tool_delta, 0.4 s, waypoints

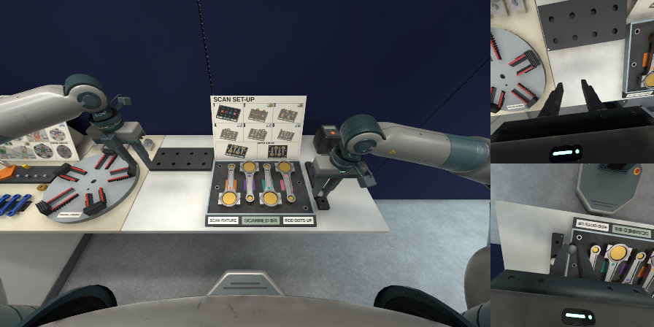R 260 498 287, 1 100 1, -100 1 0, 23. L -372 449 373, 0 100 0, 100 0 0, 46. Base. Head 0 50. Camera 602, 0 77 64, 100 0 0

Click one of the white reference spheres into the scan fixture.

R509524539500501500477 L500500500 B500500500 E499500
